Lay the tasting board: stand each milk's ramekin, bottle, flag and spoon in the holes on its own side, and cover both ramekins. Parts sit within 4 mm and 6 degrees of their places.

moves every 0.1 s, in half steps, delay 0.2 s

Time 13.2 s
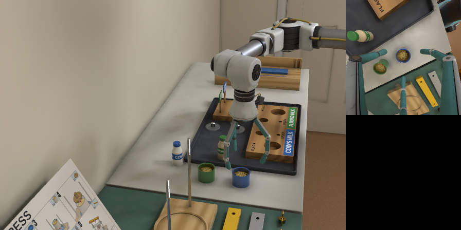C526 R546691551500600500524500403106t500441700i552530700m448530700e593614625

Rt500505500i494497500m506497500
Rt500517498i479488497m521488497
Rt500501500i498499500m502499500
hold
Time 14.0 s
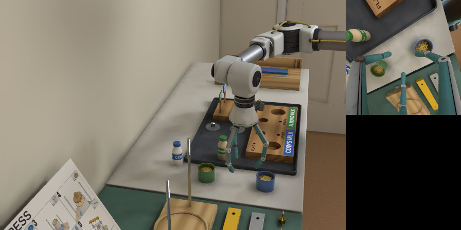C526 R546694550500600500524500403079t500453700i539523700m461523700e593617625

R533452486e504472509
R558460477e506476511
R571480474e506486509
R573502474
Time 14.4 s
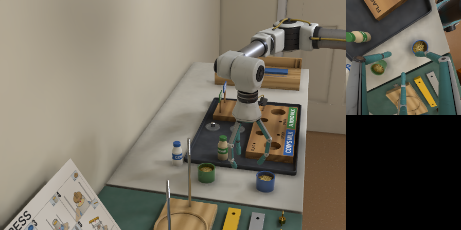C526 R549689549500600500524500403079t500454700i539523700m460523700e593615626

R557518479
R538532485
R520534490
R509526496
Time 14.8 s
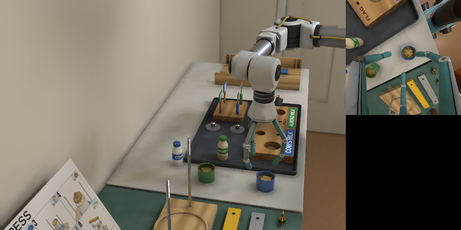C526 R559690546499600500524500403079t500454700i540523700m460523700e594613627

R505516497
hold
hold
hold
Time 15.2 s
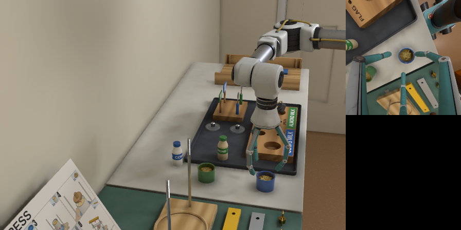C526 R561694545500600500524500403079t500454700i540523700m460523700e594616627

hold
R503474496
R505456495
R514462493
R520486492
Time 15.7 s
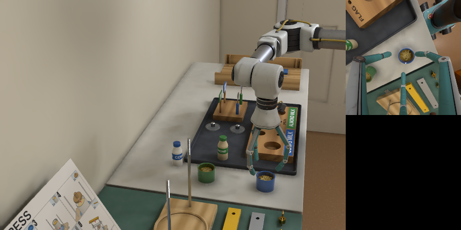C526 R561693545500600500524500403079t500454700i540523700m460523700e594616627

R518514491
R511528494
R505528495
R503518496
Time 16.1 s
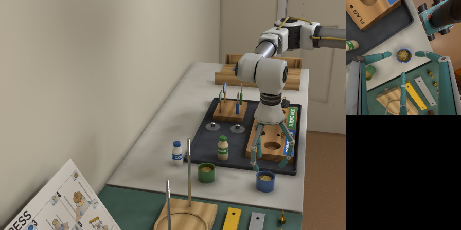C526 R563691544500600500524500403079t500454700i540523700m460523700e594614627

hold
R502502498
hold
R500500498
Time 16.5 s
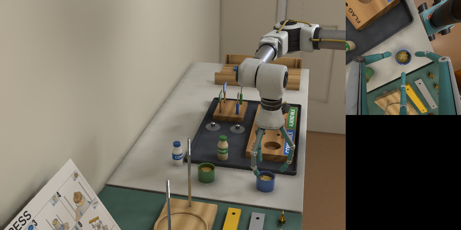C526 R564694544500600500524500403079t500454700i540523700m460523700e594616627

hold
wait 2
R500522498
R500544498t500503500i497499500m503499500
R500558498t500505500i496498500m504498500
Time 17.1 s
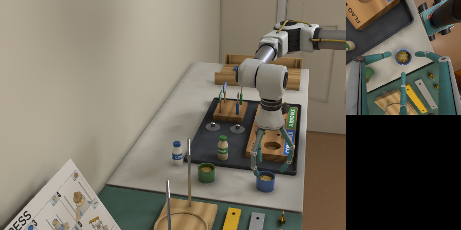C526 R564694544500600500524500403079t500454700i540523700m460523700e594616627

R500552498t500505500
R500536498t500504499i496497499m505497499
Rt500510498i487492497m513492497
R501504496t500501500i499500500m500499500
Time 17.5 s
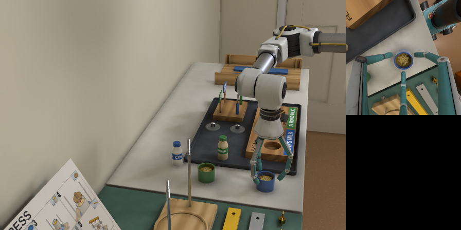C526 R564703544500600500524500403070t500458700i536521700m464521700e595621627

Rt500501501i500500501m500500501
Rt500503501m498502501
R500500498t500505500m500501500
Rt500505500
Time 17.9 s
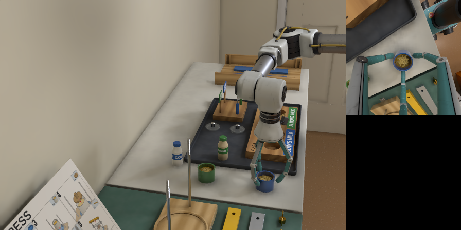C526 R564704544500600500524500403062t500462699i532519699m468518699e595622627

Rt500503499i494497499m505497499
Rt500511497i484490496m516490496
Rt500519495i474485493m526485493
Rt500520494i473485491m526485492
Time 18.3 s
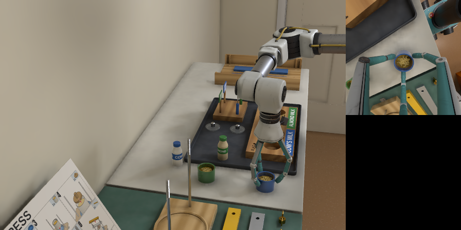C526 R563705544500600500524500403055t500468699i530518699m470517699e595622627

Ri474485492
Rt500519495m526486492
hold
Rt500518496
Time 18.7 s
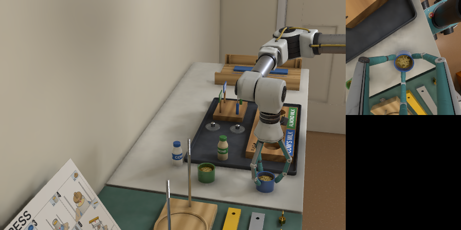C526 R563705544500600500524500403051t500470698i529517699m472516698e595622627

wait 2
R502476500
R505450507
R511422525
R519408547
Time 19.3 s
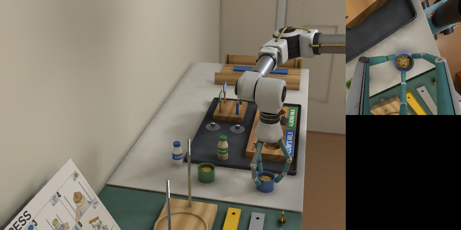C526 R563704544500600500524500403051t500470698i529516699m472517698e595622627

R527416577
R532434601e573460584
R539460616500500498500e589474594
R540476623e601484594
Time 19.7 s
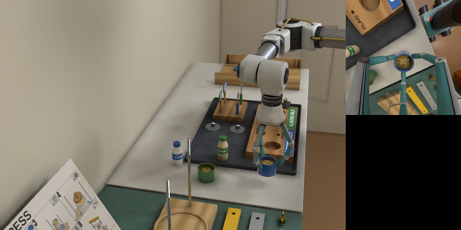C526 R565691551499600500524500403051t500470698i529516699m472517698e599615633

R542490623e608494590
R540496623
R538504612
R534508601
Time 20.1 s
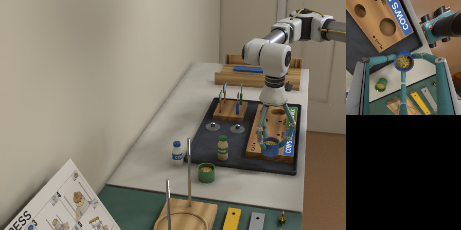C526 R571687571500600500524500403051t500470698i529516699m472517698e614612649

R528512583
R523516566
R517522546
R512526529
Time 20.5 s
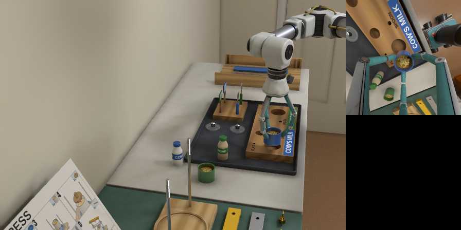C526 R577688588500600499524499403051t500470698i529516699m472517698e630612659

R507524516
R503516505
hold
R501504496
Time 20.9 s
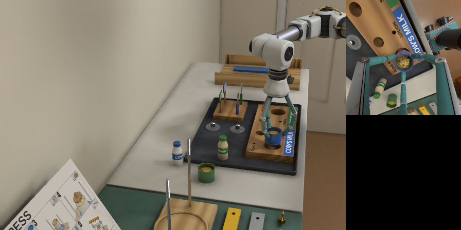C526 R579692595500600500524500403051t500470698i529516699m472517698e637614662

hold
hold
hold
hold
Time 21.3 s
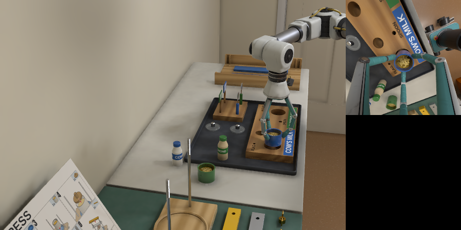C526 R579694595500600500524500403051t500470698i529516699m472517698e637615662

R500498498t500517496i473485491m526485492
R500502500
R500506502
R501510504498500500500
R502510502
R502510500
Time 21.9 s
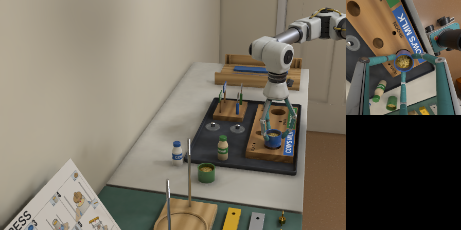C526 R579695595500600500524500403051t500470698i529516699m472516698e637615662

R500510498
R500512498
R500512498
R500512498
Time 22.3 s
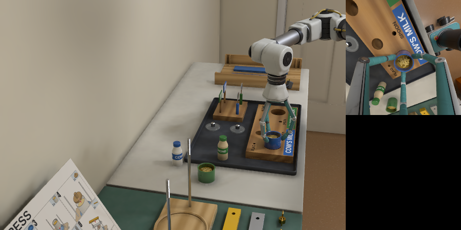C526 R579697596501600499524499403051t500470698i529516699m472516698e638616662

R501510496
R501510496
R503510496
R502512498
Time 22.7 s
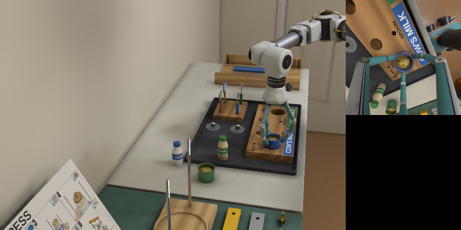C526 R579699596501600499524499403051t500470698i529516699m472516698e638617662

R500510498
R500506498
R500504498t500509499i486492497m514493497
Rt500501500i500500501m500500501
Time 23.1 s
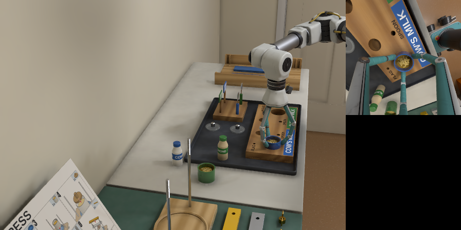C526 R579701596500600499524499403051t500470698i529516699m472516698e638618662

Rt500499500i501501500m499500500
Rt500499500i501501500m499501500
Rt500498499i501501499m499501499
Rt500498500i502501500m498501500
Rt500491500i507504500m493504500
Rt500491501i506503500
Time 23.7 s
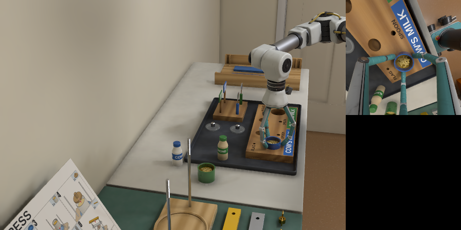C526 R579702596500600499524499403057t500467698i531518699m469518699e638619662

hold
Rt500497501
Rm499500501
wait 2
R499466496e502480502
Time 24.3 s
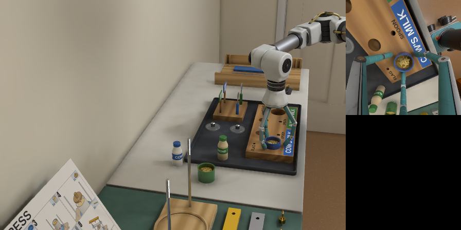C526 R579702596500600499524499403074t500457699i537521699m462522700e638619662

R492432490t500497500i503502500m498501500
R472404478m498502500
R450400465t500497500
R423414449
R404436439502500500500
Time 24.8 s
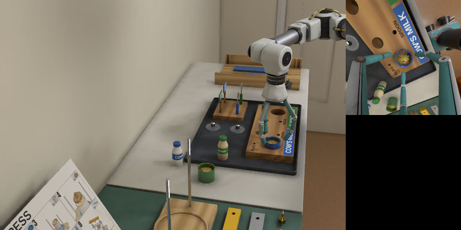C526 R578694595500600499524499403077t500455699i539523699m461522700e636615662

R392460431
R389476426
R387488426e400492422
R385494425e406494420
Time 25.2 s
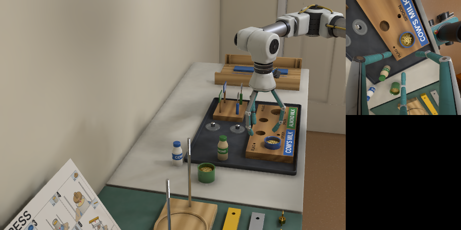C526 R564683587501600499524499403079t500454699i540523699m460523700e621610654

R385500425
R385506425
R386512428
R390520430
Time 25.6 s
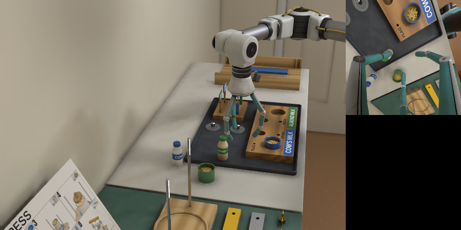C526 R545682575501600500524499403079t500454699i540523699m460523700e605609640

R401530437
R417542446
R443550462
R466552477502500502500
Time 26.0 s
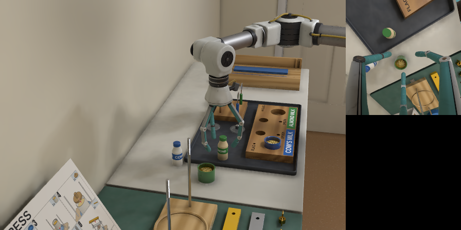C526 R527685563501600500524499403079t500454699i540523699m460523700e592611624

R484540487
R495526493
hold
hold
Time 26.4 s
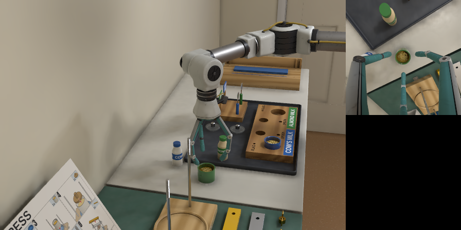C526 R519693559501600500524500403079t500454699i540523699m460523700e587615615

hold
hold
R500522498
R500544500t500503500i498499500m502498500
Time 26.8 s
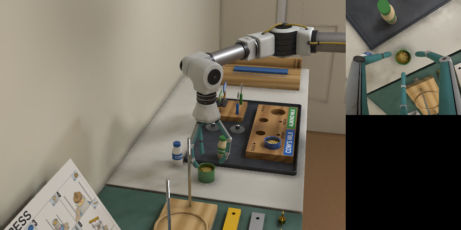C526 R519694558500600500524500403079t500454699i540523699m460523700e587616615

R500558500t500505500i496498500m504497500
R500554498t500505500m504497500
R500534498t500501500i498499500m502499500
Rt500507499i491495499m509495498
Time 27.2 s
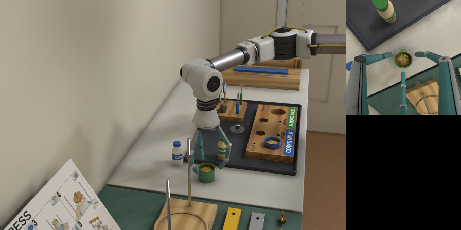C526 R519701559501600500524500403073t500457699i538522699m463521700e587619615

Rt500501500i498499500m501500500
Rt500505499i495497499m506497499
R500500498t500501501i500500501m501500501
Rt500507501i497498501m504498501
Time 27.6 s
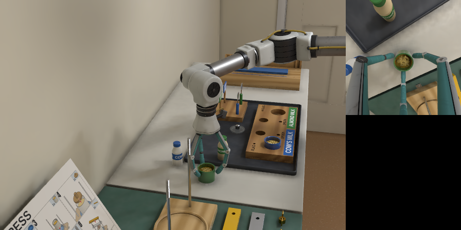C526 R519705559500600500524500403062t500462699i532519699m468519699e587621614

Rt500504501i497498501m503498501
Rt500505500i496498500m504497500
Rt500503499
Rt500512497i487492497m514492496
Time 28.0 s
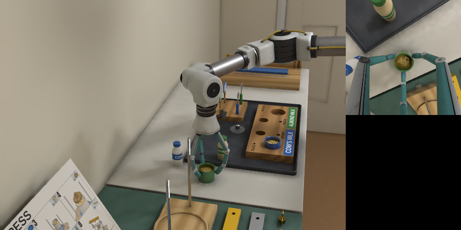C526 R518705559500600500524500403055t500466700i530518700m471517700e587621614

Rt500520494i476486493m524486492
Rt500523493i471483490m529483489
Rt500522494m529483490
hold
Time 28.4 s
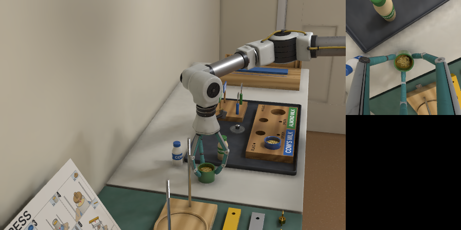C526 R518705559500600500524500403052t500469699i529517699m472516699e587621614

hold
R502470498
R504438501
R511400508
R519376518
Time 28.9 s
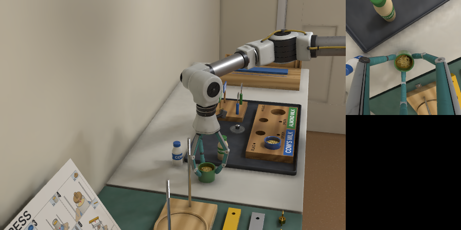C526 R518703559500600500524500403051t500470698i529517699m473516699e587621614

R532368535
R544374552
R560396574
R575422591
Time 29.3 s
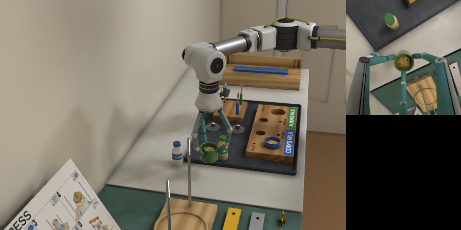C526 R521685563500600500524500403051t500470698i529517699m473516699e589612619

R585450603
R590472610
R591486613
R593494613
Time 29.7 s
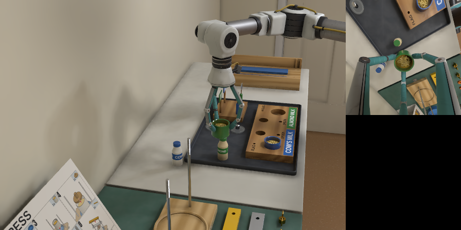C526 R533672578499600500524500403051t500470698i529517699m473516699e599605633

R593496613t500520495i471483490m529484490e611498588
R593496613
R593496613
R593498613
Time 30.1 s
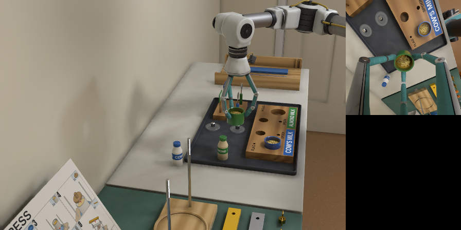C526 R547672597500600500524500403051t500470698i529517699m473517699e615605649

R593498615
R593498615
R593496613
R593496613
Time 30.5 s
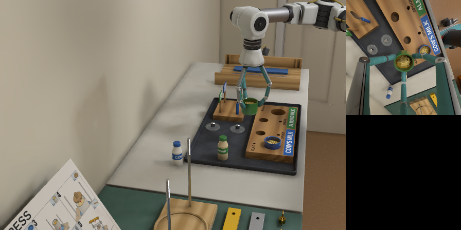C526 R562672616500600500524500403051t500470698i529517699m473517699e635606661

R593498613
R591502615
R591508613
R588518608i470484490
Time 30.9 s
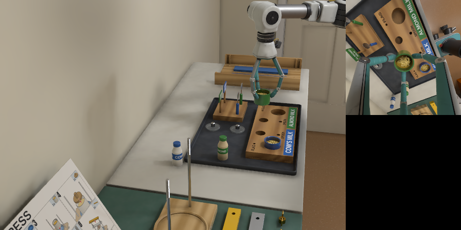C526 R577672635500600500524500403051t500470698i529517699m473517699e656607668

R582530598
R572544586
R559560571
R546572556
